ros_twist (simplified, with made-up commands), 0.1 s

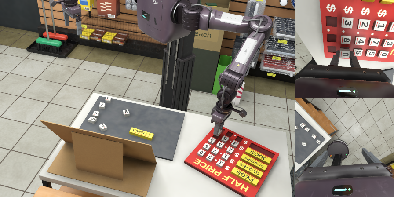R 463 -201 331, 0 0 -100, 0 -100 0, 110. L 177 564 55, 0 0 -100, 97 24 0, 31. Base. Camera 1156 1171 1084, -52 -59 -62, -77 63 5

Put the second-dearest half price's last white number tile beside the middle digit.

right_twist: {linear: {x: 0.000, y: 0.000, z: 0.000}, angular: {x: 0.00, y: 0.00, z: 0.00}}
right_gripper: {position: 0.110}
left_twist: {linear: {x: -0.004, y: 0.006, z: -0.020}, angular: {x: 0.00, y: 0.00, z: 0.00}}
left_gripper: {position: 0.021}
cmd_vel: {linear: {x: 0.000, y: 0.000}, angular: {z: 0.00}}
